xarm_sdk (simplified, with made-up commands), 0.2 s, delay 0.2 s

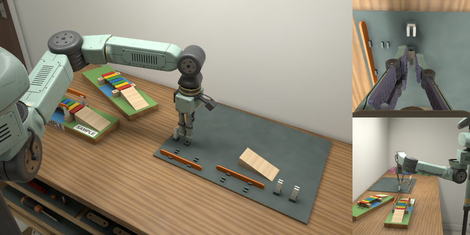R 671 -218 67, 0 0 -100, 100 -2 0, 11. Base. Camera -32 -551 693, 71 38 -60, 49 -87 2
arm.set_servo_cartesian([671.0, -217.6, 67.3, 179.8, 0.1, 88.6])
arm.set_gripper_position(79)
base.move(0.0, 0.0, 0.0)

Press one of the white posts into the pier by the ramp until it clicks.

arm.set_servo_cartesian([685.2, -187.6, 109.1, 179.9, 0.1, 87.5])
arm.set_gripper_position(0)
base.move(0.0, -0.2, 0.0)
